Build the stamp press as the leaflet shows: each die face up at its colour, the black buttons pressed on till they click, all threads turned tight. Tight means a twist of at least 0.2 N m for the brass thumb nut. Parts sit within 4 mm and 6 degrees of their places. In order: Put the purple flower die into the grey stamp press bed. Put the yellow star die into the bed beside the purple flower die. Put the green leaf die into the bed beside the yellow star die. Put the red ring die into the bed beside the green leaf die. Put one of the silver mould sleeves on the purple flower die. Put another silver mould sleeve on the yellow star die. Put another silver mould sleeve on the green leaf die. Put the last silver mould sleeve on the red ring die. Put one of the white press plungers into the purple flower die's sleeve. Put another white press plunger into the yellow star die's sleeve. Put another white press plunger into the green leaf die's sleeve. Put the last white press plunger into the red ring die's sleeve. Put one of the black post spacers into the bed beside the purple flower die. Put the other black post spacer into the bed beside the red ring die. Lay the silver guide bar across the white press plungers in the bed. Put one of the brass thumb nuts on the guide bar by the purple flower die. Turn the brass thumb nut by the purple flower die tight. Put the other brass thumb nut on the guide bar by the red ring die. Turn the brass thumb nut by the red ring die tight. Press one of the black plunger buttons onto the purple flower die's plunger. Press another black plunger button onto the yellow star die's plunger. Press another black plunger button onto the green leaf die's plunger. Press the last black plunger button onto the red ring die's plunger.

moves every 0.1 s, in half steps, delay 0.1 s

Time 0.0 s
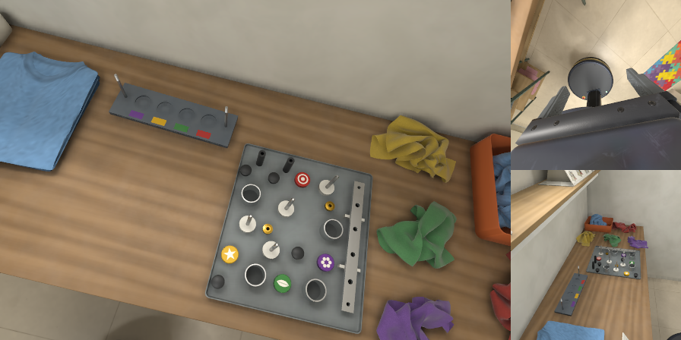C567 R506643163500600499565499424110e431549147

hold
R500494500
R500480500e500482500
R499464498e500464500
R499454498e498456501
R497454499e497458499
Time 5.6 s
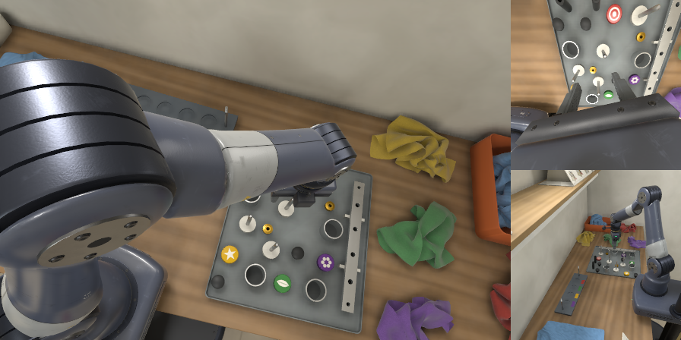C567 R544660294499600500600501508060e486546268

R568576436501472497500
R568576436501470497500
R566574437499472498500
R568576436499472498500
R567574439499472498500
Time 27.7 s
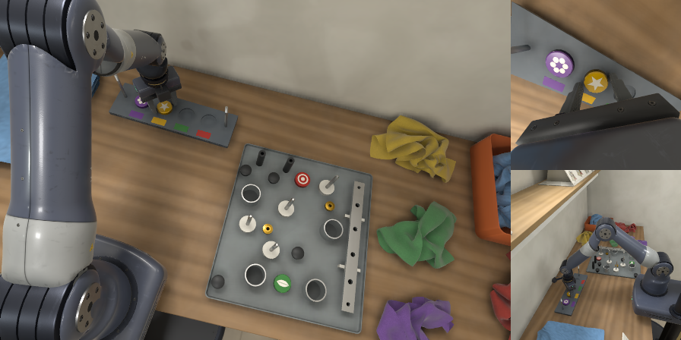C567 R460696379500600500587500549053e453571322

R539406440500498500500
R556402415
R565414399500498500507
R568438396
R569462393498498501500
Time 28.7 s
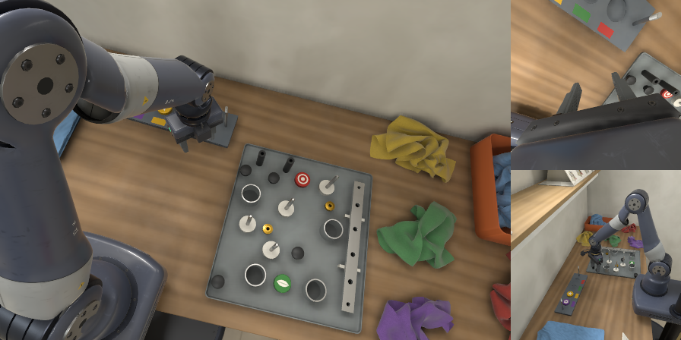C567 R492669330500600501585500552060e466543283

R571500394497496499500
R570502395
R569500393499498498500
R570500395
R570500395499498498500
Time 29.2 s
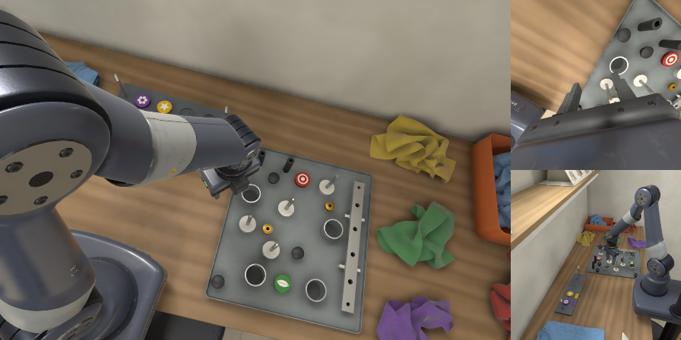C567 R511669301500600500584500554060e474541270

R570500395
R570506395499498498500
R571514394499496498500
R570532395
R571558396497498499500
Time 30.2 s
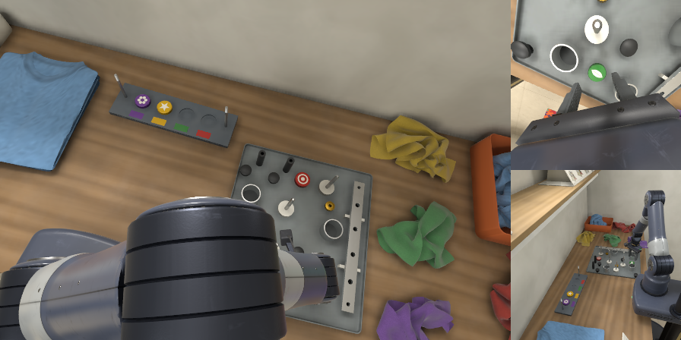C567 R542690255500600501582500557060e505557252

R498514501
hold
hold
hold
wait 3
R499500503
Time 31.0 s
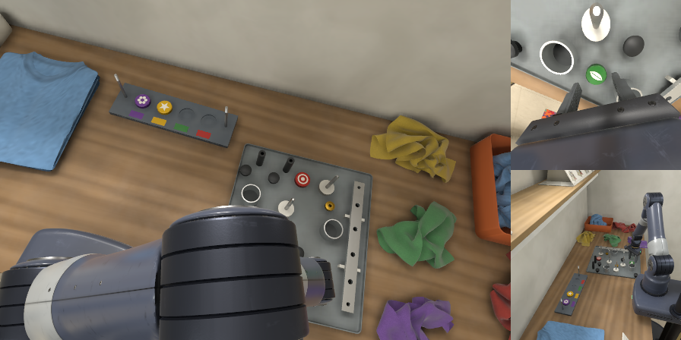C567 R542693255500600500582500557060e506558252

hold
hold
hold
R499506503
R499514503
R499526503
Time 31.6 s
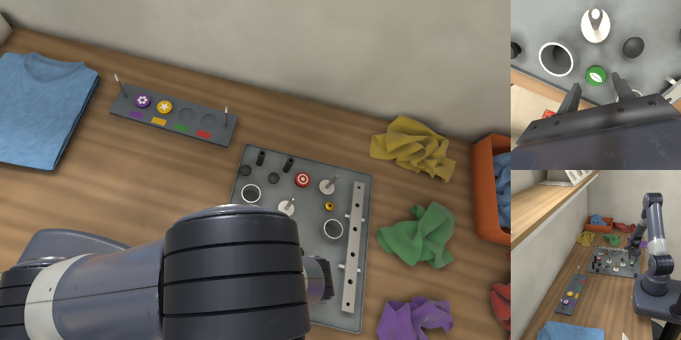C567 R542695255500600500582500557060e507559253

R499534503
R499528503
R500518500
hold
hold
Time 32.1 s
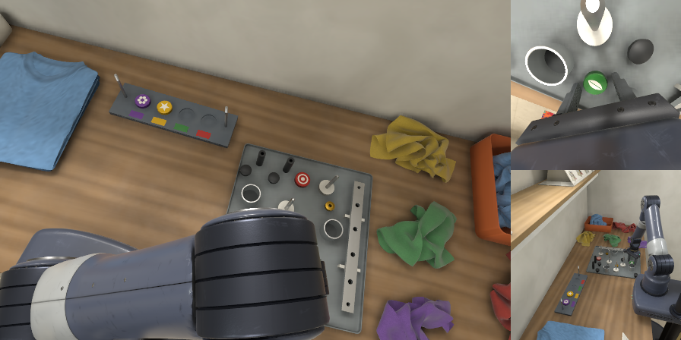C567 R542701256500600500582500557060e511563253

R498500501500500500475
hold
hold
hold
hold
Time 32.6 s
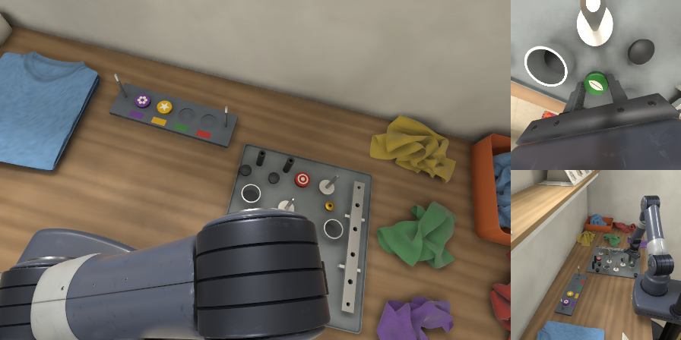C567 R542701256500600500582500557043e511564254

hold
hold
R499498498500500500490
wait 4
R498500501
hold
hold
hold
R500482500
R500462500
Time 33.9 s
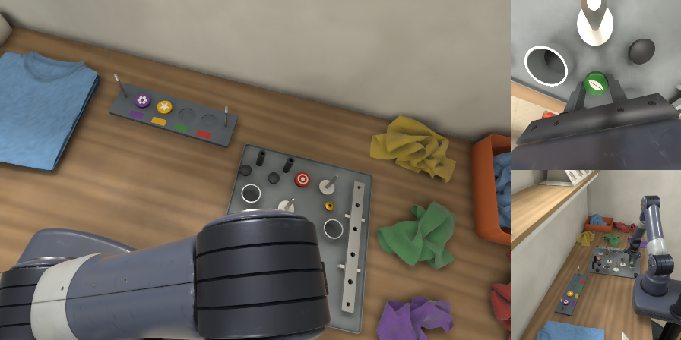C567 R542700256500600500582500557042e511563253

R498434501
R496410505
R485400523
R474404545500502500500
R458416576
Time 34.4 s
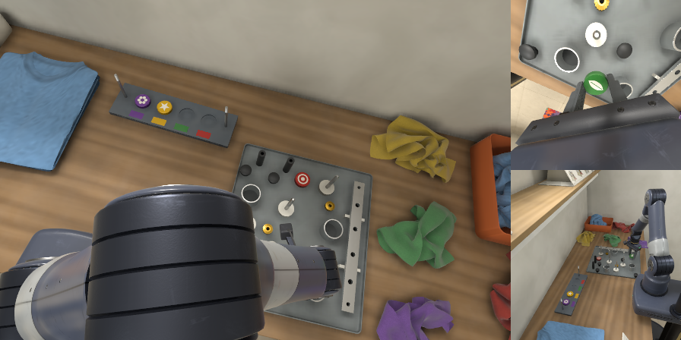C567 R539677261501600500583499556042e493548255

R444430601501502502500
R439460610501502502500
R438486612501502502500
R437498613501502502500
R437500613501502502500
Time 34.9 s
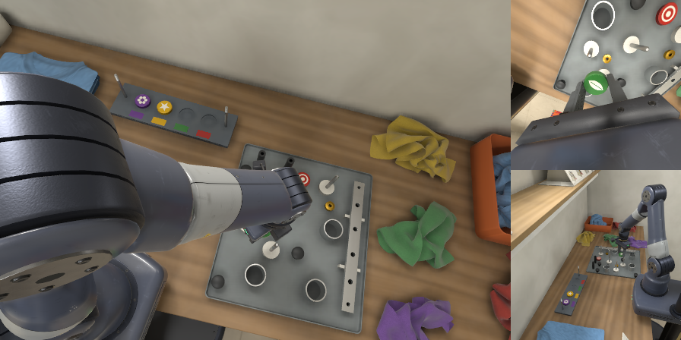C567 R525667287500600499583500555042e479541264

R438502615503504501500
R438502612
R437502613501502502500
R437502613501502502500
R440500612
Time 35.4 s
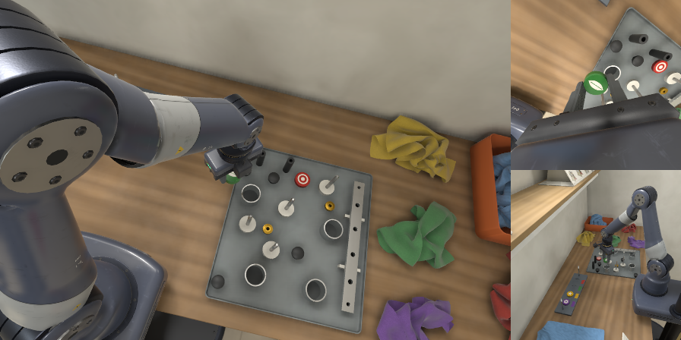C567 R506667321500600499585500553042e470543280

R440504612503502501500
R440520612501504502500
R438538612
R438560612503502501500
R441574609503502501500
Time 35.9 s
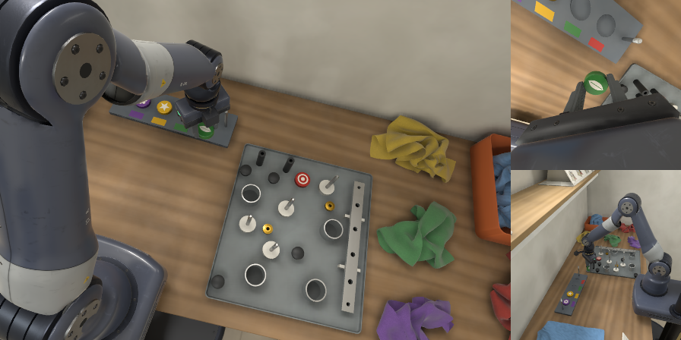C567 R489674351500600499586500551042e466552300

R441584609
R445582603502502499500
R460568575
R476546541503502501500
R491524518
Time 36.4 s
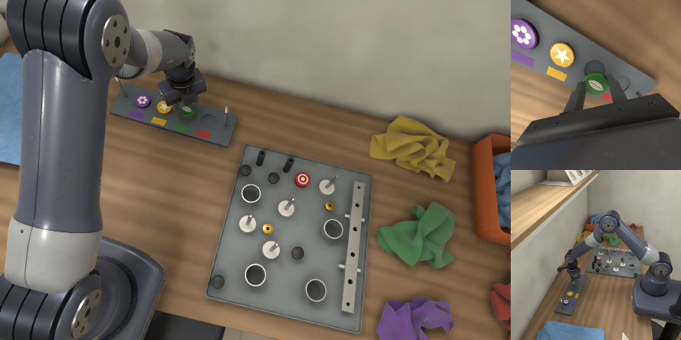C567 R476693374500600500587500550042e462570320

hold
R502502499
hold
hold
hold
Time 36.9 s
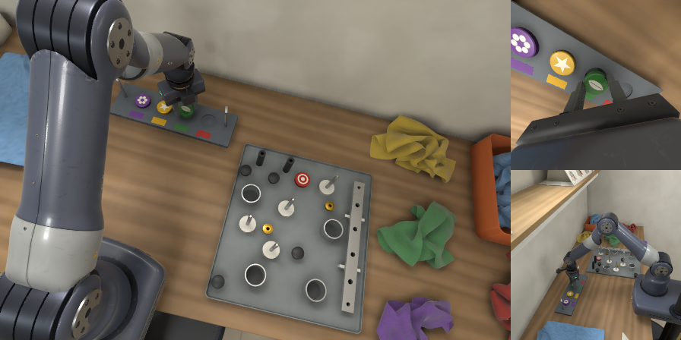C567 R476694375500600500587500549042e462572320

hold
hold
R500498496
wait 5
R501498497
hold
hold
R501502497
R499510498
R500516500
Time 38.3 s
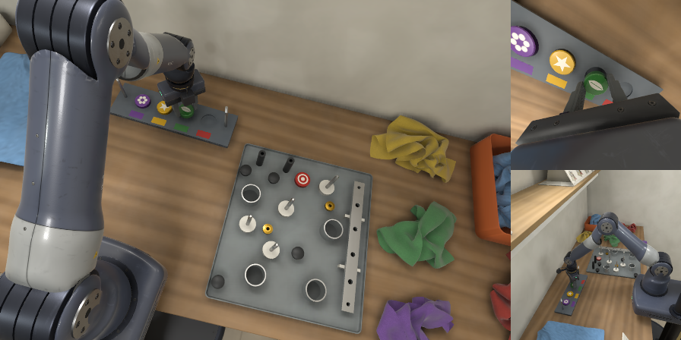C567 R476694374500600500587500549042e462572320

R500518500
R501516497
R501510497
R501504497
hold
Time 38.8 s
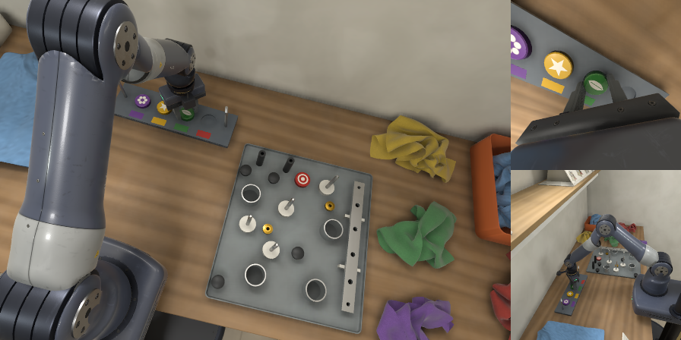C567 R476699374500600500587500549042e463575322

hold
R499500498500500500510
hold
hold
R501498497
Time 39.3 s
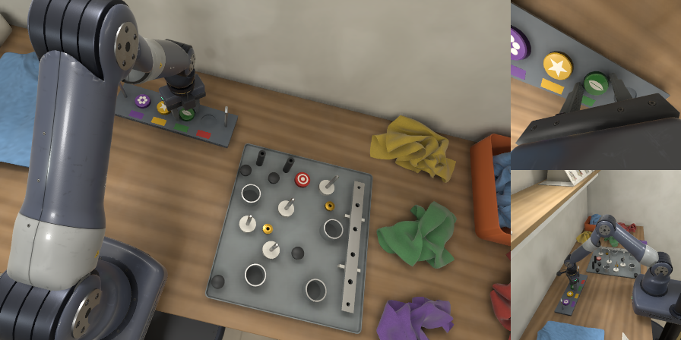C567 R476699375500600500587500549052e462575323

R501496497
R501482497
R501464497
R510436493
R523414484
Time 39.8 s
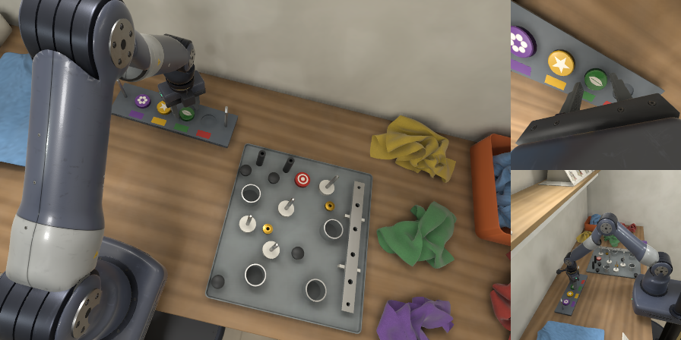C567 R476694374500600500587500549052e462572321

R552404466
R580406450500500500507
R598414441498498501500
R604428435
R606458435
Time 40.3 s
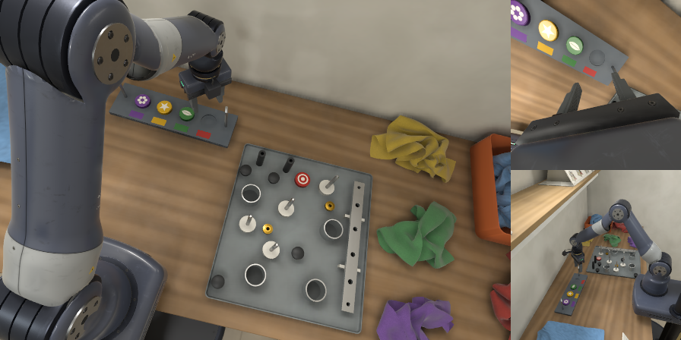C567 R496669363500600500587500550059e468557305

R608484434
R608498435499498498500
R605504437
R605520437
R605540437502498499500
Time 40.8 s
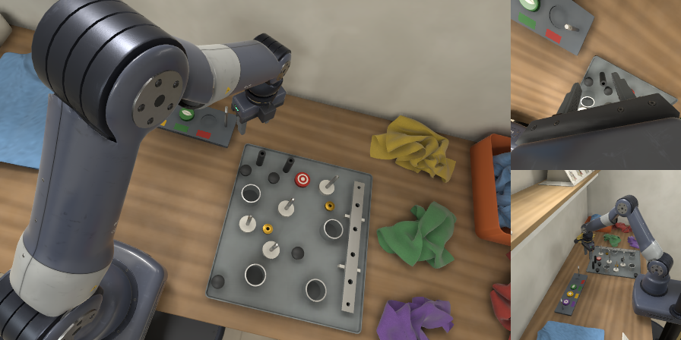C567 R528668344500600500586500551059e484557294

R607560436
R605572437
R600578437
R592574444
R568562458499498498500
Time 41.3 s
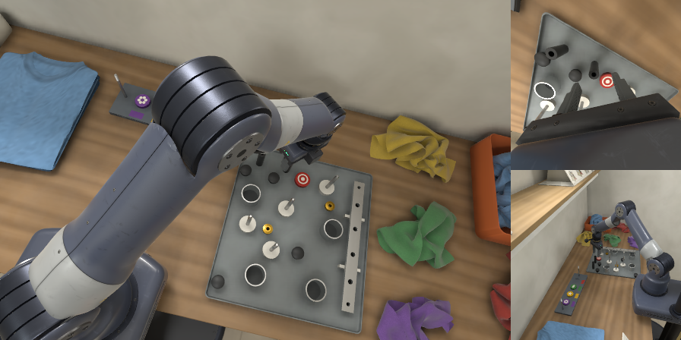C567 R556687327499600500586500552059e505572291

R537542476
R515520490
hold
hold
hold
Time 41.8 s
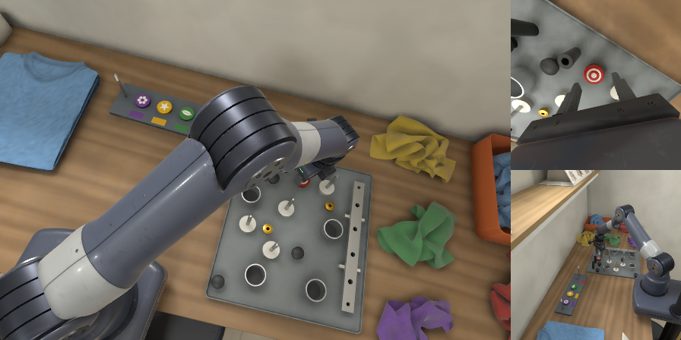C567 R562693324500600500585500553059e509577291

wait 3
R498500501
hold
R498498501
R497498499
hold
hold
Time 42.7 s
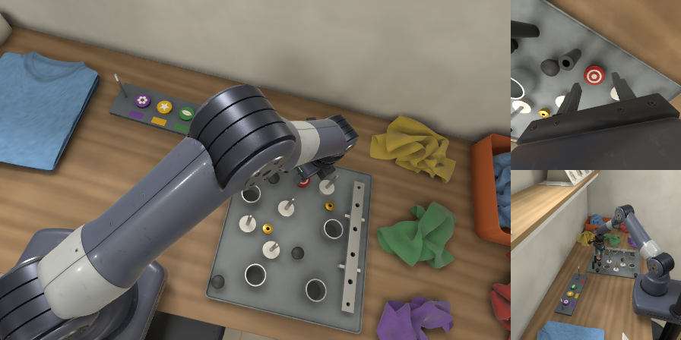C567 R561693325500600500585500553059e509577291

R496502500
R493508499
R493522499
R496534500
R497534499
R499522498
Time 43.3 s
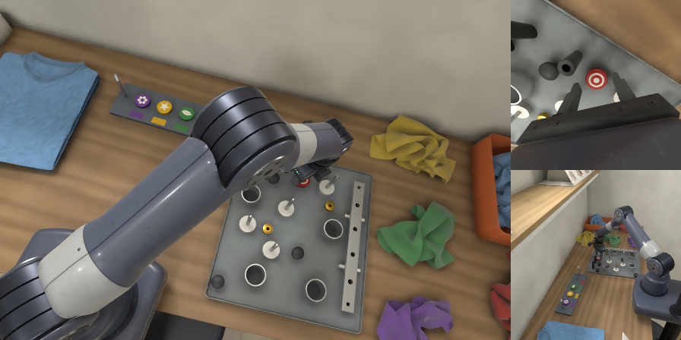C567 R560699325500600500585500553059e510580292

R499510498
hold
hold
R499498498500500500475
hold
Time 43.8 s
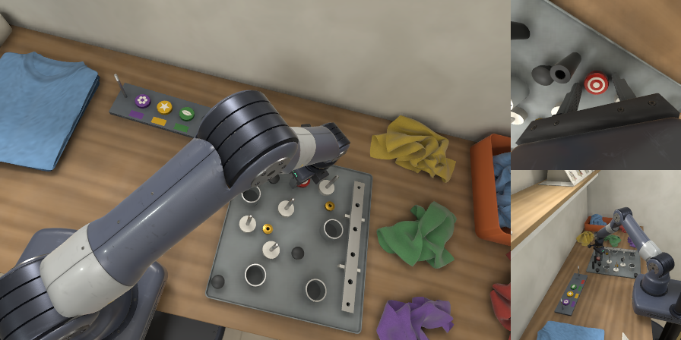C567 R560701325500600500585500553057e511581293

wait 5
R499500498500500500490
hold
hold
hold
hold
R499484498
R499466498
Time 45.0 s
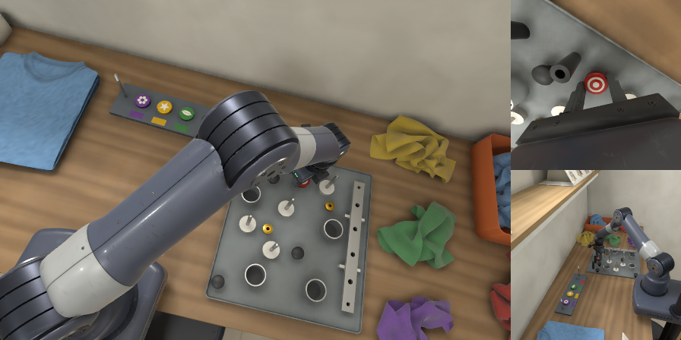C567 R560701325500600500585500553042e510581292

R498436501
R495416503
R476404515
R454404528
R425410547
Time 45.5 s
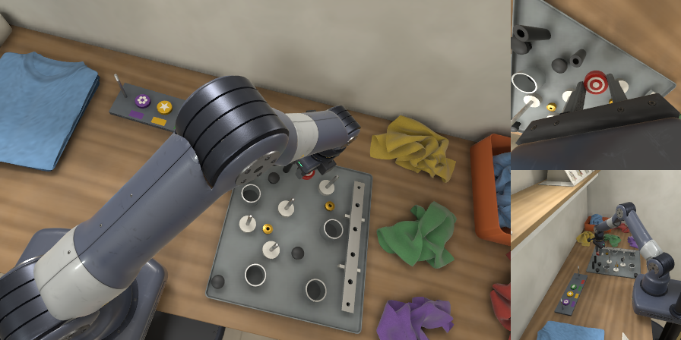C567 R558684326500600500585500552042e504570290

R401424562
R392450569
R394478570
R400496567501498502500
R400500567
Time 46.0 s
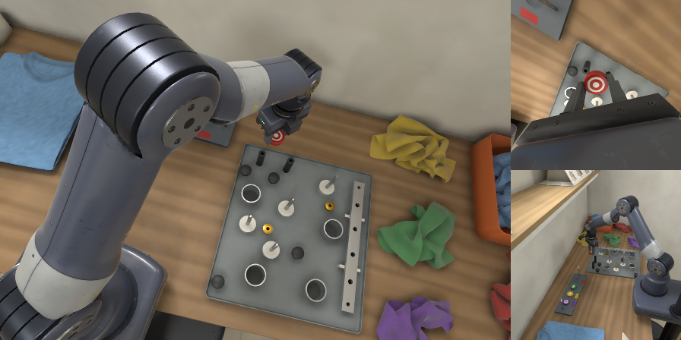C567 R533667343500600500585500552042e486558294

R399500565
R399498565
R400498564
R402502564
R421522552
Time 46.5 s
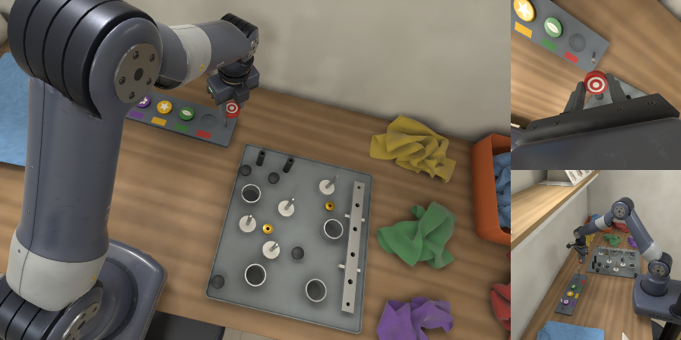C567 R506667361500600500585500553042e473557302

R444544535500498500500
R471562517
R491572505
R501574497
R501572497
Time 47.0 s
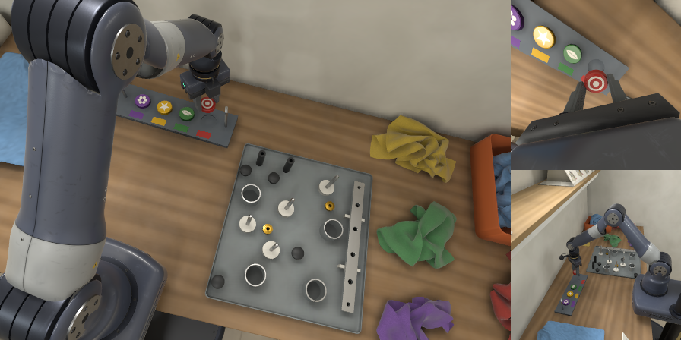C567 R492682370500600500584500554043e470566314

R501558497
R501538497
R501518497
hold
hold
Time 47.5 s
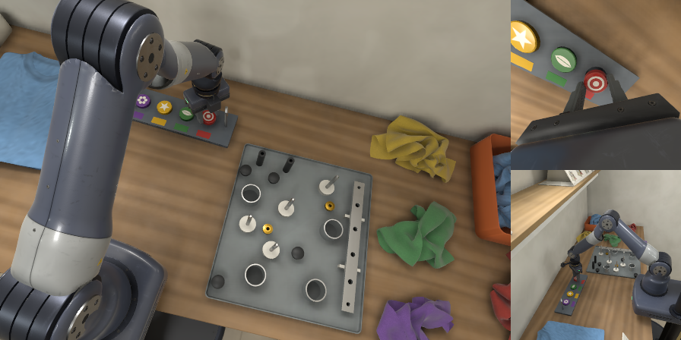C567 R493694370500600500584500554043e471572318

R499498498
hold
hold
R501498497
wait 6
R499504498
R499510498
R499514498
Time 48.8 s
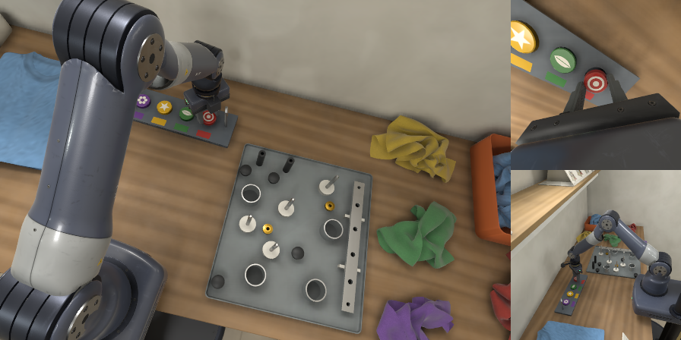C567 R492695370500600500584500554043e471572318

R499514498
R499514498
R500510500
hold
R501504497
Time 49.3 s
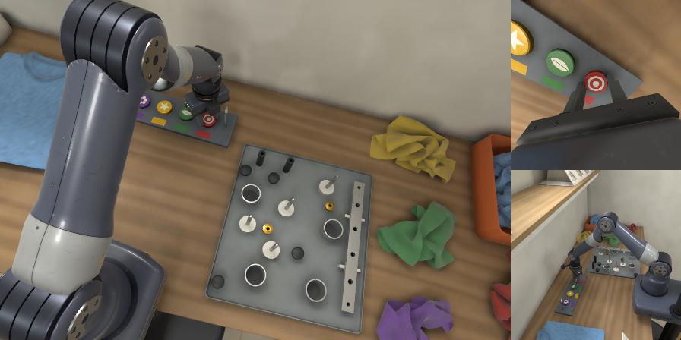C567 R492698370500600500584500554043e472574319

hold
hold
R501504497501500502510
hold
hold
